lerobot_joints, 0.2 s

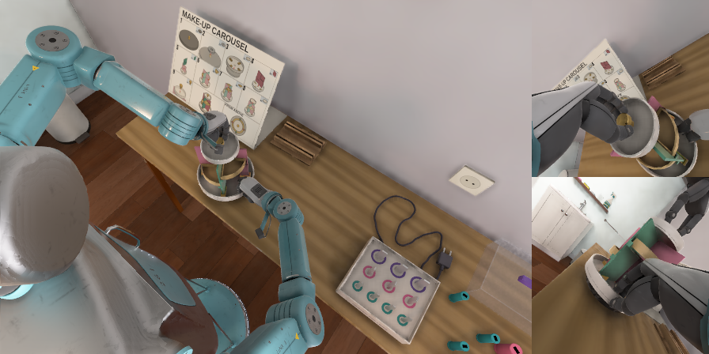R joints 40 13 -59 63 104 -38 -79, 456 66 45, 8 46 -88, 15 87 47, 1, tips 15 36 124, 23 52 125, 7 52 124. L joints 96 37 -106 119 48 -86 108, 470 156 228, 0 0 -100, -94 -33 0, 23, tips 16 -28 124, 24 -66 126, 6 -67 125. Torso joints 390. Base. Camera 172 -249 923, 37 29 -88, 63 -78 1
{"right_j1.pos": 39.6, "right_j2.pos": 12.5, "right_j3.pos": -59.4, "right_j4.pos": 63.0, "right_j5.pos": 103.7, "right_j6.pos": -38.1, "right_j7.pos": -79.5, "right_grip.pos": 1, "right_thumb_x.pos": 14.7, "right_thumb_y.pos": 36.2, "right_thumb_z.pos": 124.3, "right_index_x.pos": 23.4, "right_index_y.pos": 52.1, "right_index_z.pos": 125.4, "right_middle_x.pos": 6.5, "right_middle_y.pos": 52.0, "right_middle_z.pos": 124.4, "left_j1.pos": 96.4, "left_j2.pos": 36.8, "left_j3.pos": -106.3, "left_j4.pos": 118.9, "left_j5.pos": 48.2, "left_j6.pos": -85.7, "left_j7.pos": 108.0, "left_grip.pos": 24, "left_thumb_x.pos": 15.6, "left_thumb_y.pos": -28.5, "left_thumb_z.pos": 124.1, "left_index_x.pos": 23.8, "left_index_y.pos": -66.1, "left_index_z.pos": 125.5, "left_middle_x.pos": 6.2, "left_middle_y.pos": -66.8, "left_middle_z.pos": 125.3, "t1.pos": 389.8, "forward.pos": 0.0, "left.pos": 0.0, "turn_left.pos": 0.0}

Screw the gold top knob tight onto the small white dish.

{"right_j1.pos": 39.6, "right_j2.pos": 12.6, "right_j3.pos": -59.3, "right_j4.pos": 63.2, "right_j5.pos": 103.8, "right_j6.pos": -38.1, "right_j7.pos": -79.5, "right_grip.pos": 0, "right_thumb_x.pos": 14.8, "right_thumb_y.pos": 47.2, "right_thumb_z.pos": 120.9, "right_index_x.pos": 22.6, "right_index_y.pos": 48.6, "right_index_z.pos": 124.1, "right_middle_x.pos": 5.6, "right_middle_y.pos": 44.2, "right_middle_z.pos": 120.0, "left_j1.pos": 97.7, "left_j2.pos": 46.6, "left_j3.pos": -108.1, "left_j4.pos": 121.4, "left_j5.pos": 46.4, "left_j6.pos": -63.9, "left_j7.pos": 79.7, "left_grip.pos": 22, "left_thumb_x.pos": 15.5, "left_thumb_y.pos": -29.4, "left_thumb_z.pos": 124.2, "left_index_x.pos": 23.7, "left_index_y.pos": -65.7, "left_index_z.pos": 125.4, "left_middle_x.pos": 6.3, "left_middle_y.pos": -66.2, "left_middle_z.pos": 125.2, "t1.pos": 389.8, "forward.pos": 0.0, "left.pos": -0.1, "turn_left.pos": 0.0}
